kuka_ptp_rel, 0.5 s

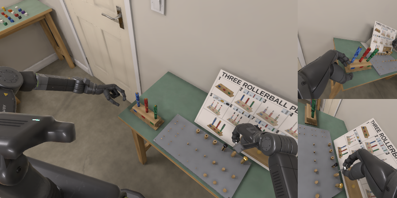R joints 109 93 -104 102 100 -54 -18, 431 -473 128, 0 0 -100, 92 39 0, 10, tips 15 33 125, 24 56 126, 6 59 125, -10 43 56, -22 42 51. L joints 108 35 -143 82 36 35 121, 535 89 82, -34 -75 -57, -91 42 -1, 29, tips 15 -25 125, 24 -69 126, 6 -69 126, -10 -40 66, -21 -39 59. Torso joints 244. Base. Camera 17 -259 868, 57 21 -79, 29 -96 -5

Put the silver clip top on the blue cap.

R: PTP_REL {A1 -1.19, A2 -11.06, A3 4.14, A4 9.09, A5 -11.17, A6 -1.12, A7 24.50}
R: GRIP(0.0)
L: PTP_REL {A1 0.03, A2 -0.02, A3 0.01, A4 0.06, A5 0.01, A6 -0.08, A7 0.00}
L: GRIP(30.0)
